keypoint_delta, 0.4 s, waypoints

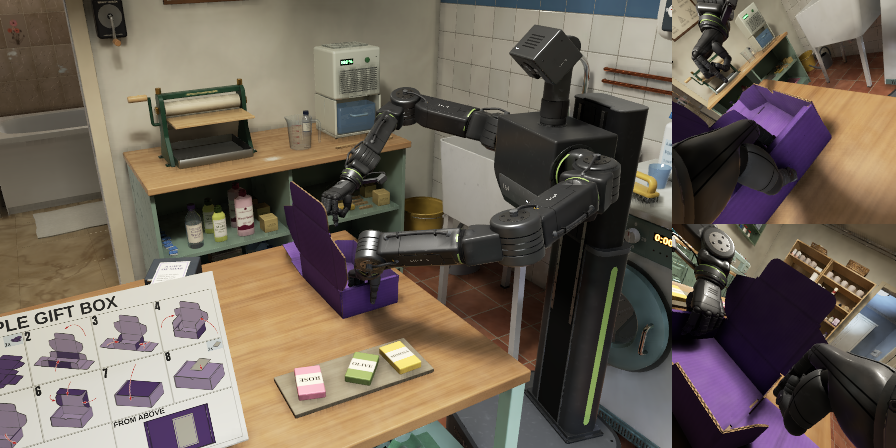R -16 638 1436, -15 93 -32, -67 -34 -66, 0, tips 18 37 68, 15 40 104, 5 37 62, -8 34 56, -19 32 50. L 66 732 1205, 7 100 1, 21 0 -98, 3, tips 13 -32 104, 17 -49 105, 1 -45 103, -10 -43 100, -23 -45 91. Base. Camera 765, -1 41 91, 100 3 0

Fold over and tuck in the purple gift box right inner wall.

R491534529512502503511504503t500500500i500500500m500500500r500500501l500500500 L500501500499500505501500497t499465479i499525486m504512493r500503498l500500500 B500500500
